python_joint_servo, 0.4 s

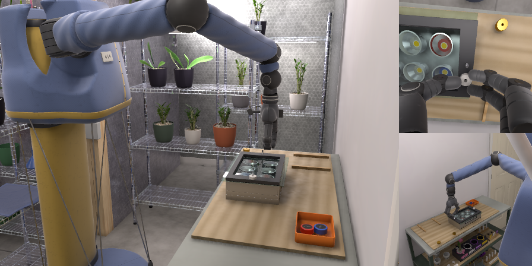R joints 100 24 -114 91 -70 8 70, 825 -99 120, 0 0 -100, 5 100 0, 10, tips 0 -19 158, 15 14 160, -15 14 160. Torso joints 757. Base. Camera 870 -1510 551, -21 94 -26, 98 22 -1
arm.servo_j([1.742, 0.419, -1.984, 1.587, -1.229, 0.140, 1.215])
arm.gripper.move(0.010)
arm.move_thumb(0.000, -0.019, 0.158)
arm.move_index(0.015, 0.014, 0.160)
arm.move_middle(-0.015, 0.014, 0.160)
torso.move(0.757)
base.move(0.000, 0.000, 0.000)

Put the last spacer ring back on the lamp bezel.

arm.servo_j([1.741, 0.427, -1.979, 1.609, -1.232, 0.136, 1.229])
arm.gripper.move(0.000)
arm.move_thumb(0.000, -0.015, 0.156)
arm.move_index(0.015, 0.010, 0.158)
arm.move_middle(-0.015, 0.010, 0.158)
